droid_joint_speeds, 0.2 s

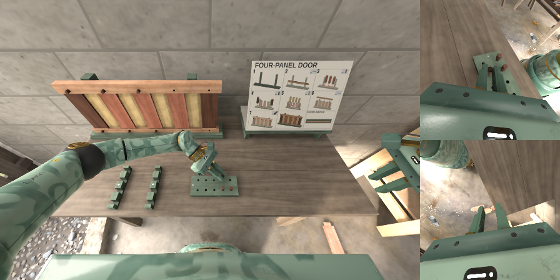R joints 114 104 -104 132 -130 116 -89, 286 -438 248, 0 0 -100, 98 -19 0, 24. L joints 66 19 -94 73 -71 63 -109, 393 -47 58, -40 -71 -58, -87 50 -1, 12. Torso joints 336. Base. Head 0 51. Camera 143 0 606, 62 0 -78, 0 -100 0

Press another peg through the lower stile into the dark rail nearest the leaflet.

[0.00, -0.01, -0.01, -0.01, 0.00, -0.01, 0.00, 0.78, 0.37, 0.01, -0.24, 0.20, -0.06, -0.07, 0.16, 1.00, 0.001, 0.000, 0.000, 0.00, 0.00, 0.00]
